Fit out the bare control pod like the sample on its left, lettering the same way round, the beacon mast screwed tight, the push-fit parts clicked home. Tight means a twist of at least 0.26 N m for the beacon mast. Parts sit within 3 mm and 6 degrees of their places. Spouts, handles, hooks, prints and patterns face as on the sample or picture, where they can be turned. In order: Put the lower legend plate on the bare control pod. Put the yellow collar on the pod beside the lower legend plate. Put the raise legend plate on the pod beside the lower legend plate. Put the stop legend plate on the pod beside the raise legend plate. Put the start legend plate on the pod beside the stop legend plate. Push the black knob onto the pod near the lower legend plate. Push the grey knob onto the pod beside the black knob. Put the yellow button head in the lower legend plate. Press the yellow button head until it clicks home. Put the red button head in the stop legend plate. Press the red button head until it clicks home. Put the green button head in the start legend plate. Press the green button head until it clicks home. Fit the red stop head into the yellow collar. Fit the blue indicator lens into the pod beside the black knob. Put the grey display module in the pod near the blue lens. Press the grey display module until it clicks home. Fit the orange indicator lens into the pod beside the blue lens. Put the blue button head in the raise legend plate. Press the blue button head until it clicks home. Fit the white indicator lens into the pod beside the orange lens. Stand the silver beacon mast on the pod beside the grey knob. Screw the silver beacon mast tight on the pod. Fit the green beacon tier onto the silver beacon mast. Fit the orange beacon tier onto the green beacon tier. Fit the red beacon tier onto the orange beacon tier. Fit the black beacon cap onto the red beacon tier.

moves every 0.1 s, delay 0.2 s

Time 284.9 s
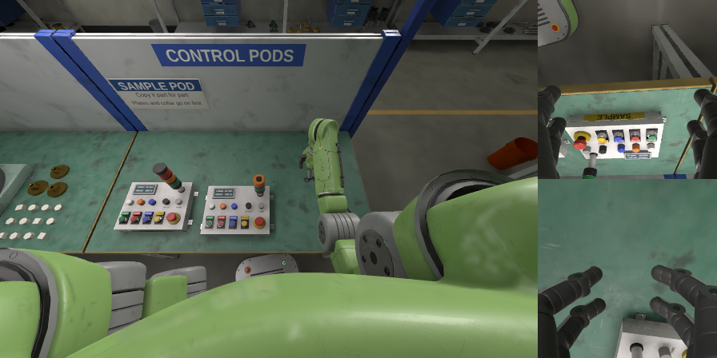C562 R546671354499600499521500402047t519468646i518532647m482532646r482468646e547617276 L355661239503595532400500510126t518574647i518426647m482426647r482574647e425624233 E490562

R533529521
R518525511
R506515504
hold
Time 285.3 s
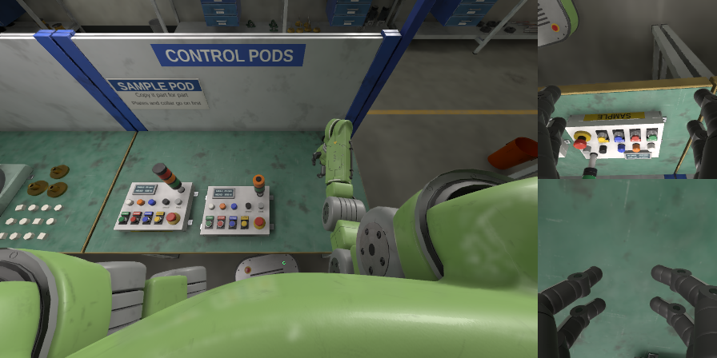C562 R562682364499600499522499403047t519468646i518532647m482532646r482468646e552619287 L355661238503595532400500510126t518574647i518426647m482426647r482574647e425624233 E490562

hold
hold
hold
B503493503
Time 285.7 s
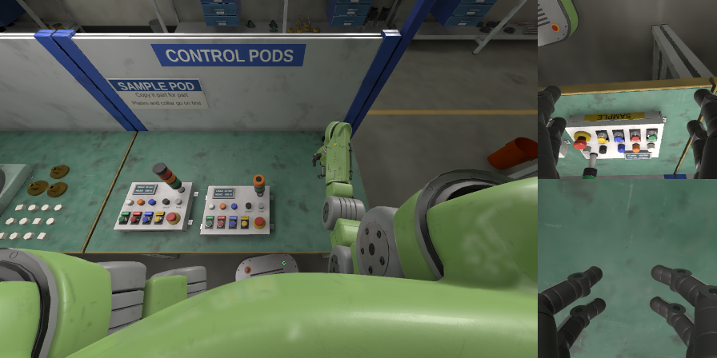C562 R563685365500600500522500402047t519468646i518532647m482532646r482468646e553620289 L355661239503595532400500510126t518574647i518426647m482426647r482574647e425624233 E490562

B510482507
B518469513
B524459517
B528450520
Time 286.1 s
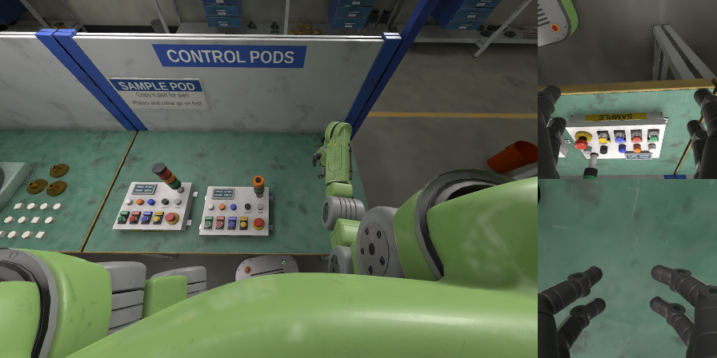C562 R565684366500600501522501403047t519468646i518532647m482532646r482468646e554620289 L356662240504594533400501510126t518574647i518426647m482426647r482574647e426624234 E490562

B531446522
R501501501 B532445522
B530449521
B526456518
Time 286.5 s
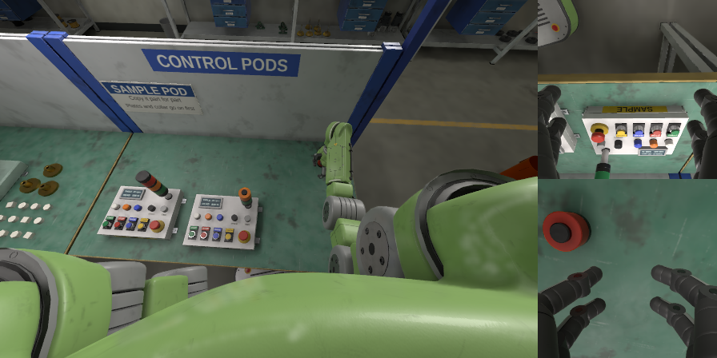C562 R563685365499600500522500402047t519468646i518532647m482532646r482468646e550620286 L355661239503595532400500510126t518574647i518426647m482426647r482574647e422624231 E490562

B520465515
B513476510
B506489505
hold
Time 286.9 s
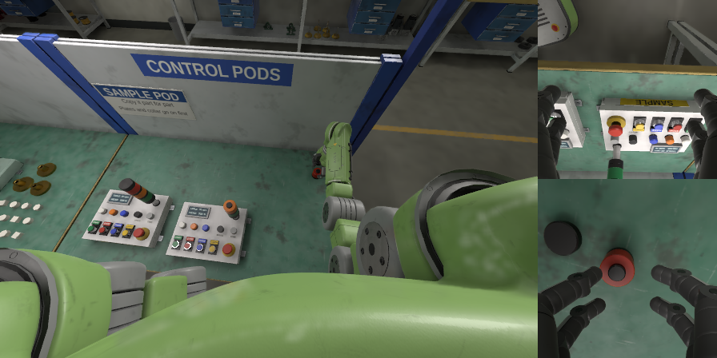C562 R563685364499600500522500403047t519468646i518532647m482532646r482468646e550620286 L354661238503595532400500510126t518574647i518426647m482426647r482574647e422624231 E490562

hold
hold
hold
hold
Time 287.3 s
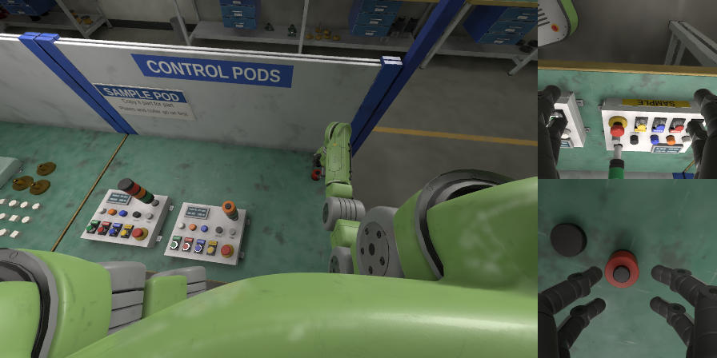C562 R563685365500600500522500403047t519468646i518532647m482532646r482468646e553620288 L355661238503595532400500510126t518574647i518426647m482426647r482574647e425624233 E490562

hold
hold
hold
hold
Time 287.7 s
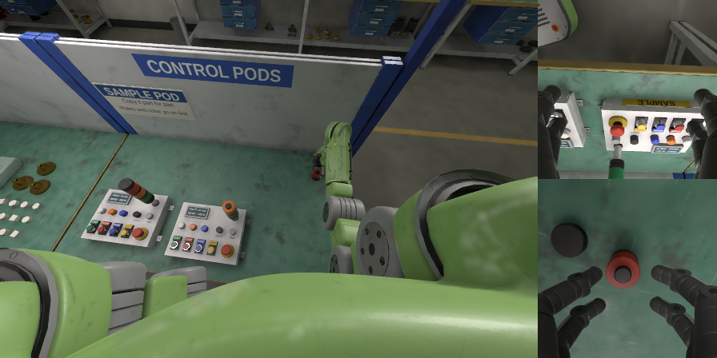C562 R563685365500600500522500403047t519468646i518532647m482532646r482468646e552620288 L355661238503595532400500510126t518574647i518426647m482426647r482574647e424624233 E490562

hold
R500507500
R500515501
R500522502
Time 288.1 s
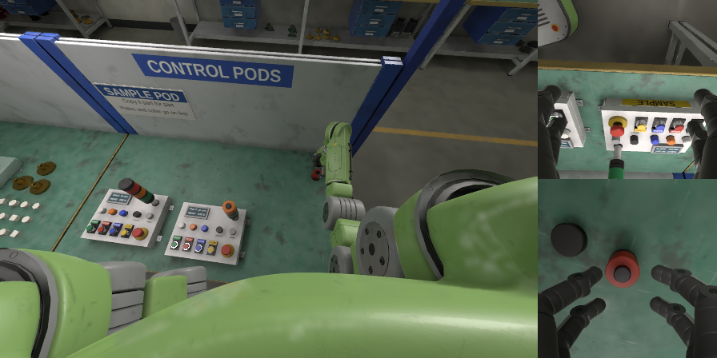C562 R563685365500600500522500403047t519468646i518532647m482532646r482468646e553620289 L355661239503595532400500510126t518574647i518426647m482426647r482574647e425624233 E490562

R500524503
R500522501
R499516500
R500508500
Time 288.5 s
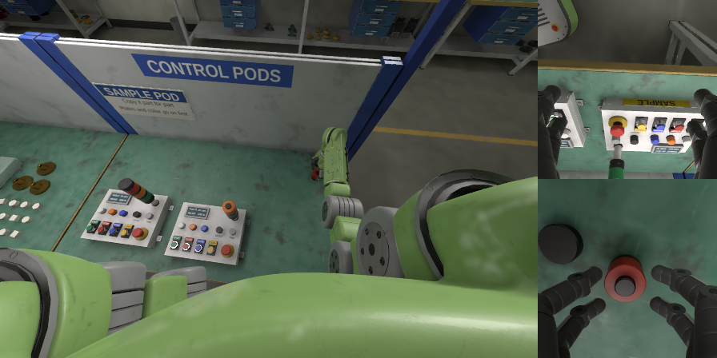C562 R563694366500600500522500403047t519468646i518532647m482532646r482468646e553622290 L355661239503595532400500510126t518574647i518426647m482426647r482574647e425624233 E490562

R500503500
R500500499500499500500
hold
hold
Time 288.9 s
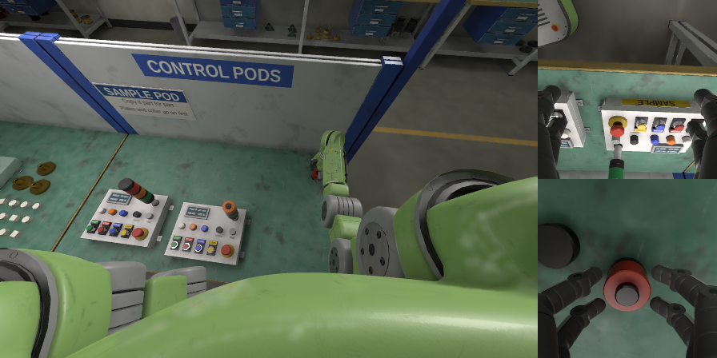C562 R563698366500600500522500403047t519468646i518532647m482532646r482468646e553623291 L355661239503595532400500510126t518574647i518426647m482426647r482574647e425624233 E490562

R502500500t500502500i500497500m500497500r500502500
R503499500t500508500i500491500m500492500r500508500
R502499500t500511500i500488500m500488500r500512500
R500498499t500505500i500496500m500496500r500505500
R494490496t500508498i500487496m500487497r500513497
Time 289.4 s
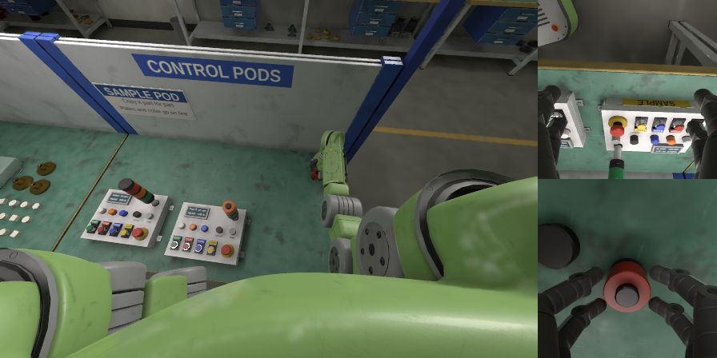C562 R563698366500600500523500403041t519471646i518529647m482529646r482471646e553623291 L355661239503595532400500510126t518574647i518426647m482426647r482574647e425624233 E490562

R487480491t500520492i500470486m500470487r500529488
R474470484t500531484i500456474m500456474r500543475
R462466476t499532484i500457474m500457474r500543474
R454465472t499530485i500459476m500460476
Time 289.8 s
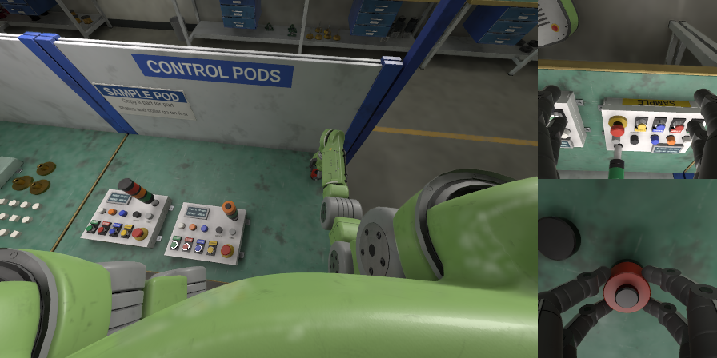C562 R560694365500600500523500403027t519478646i518521646m482521646r482478646e552623288 L355661238503595532400500510126t518574647i518426647m482426647r482574647e425624233 E490562

R451467471r500542475
R450469470r500541476
R450470470
R450470470
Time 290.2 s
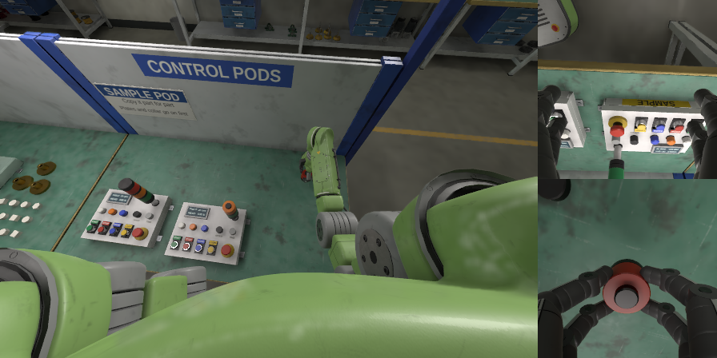C562 R543680354500600501523501403024t520479645i518520645m482520645r482479645e547622277 L355661239503595532400500510126t518574647i518426647m482426647r482574647e425624233 E490562

R450471470
R449471470
R449471470
R450470470
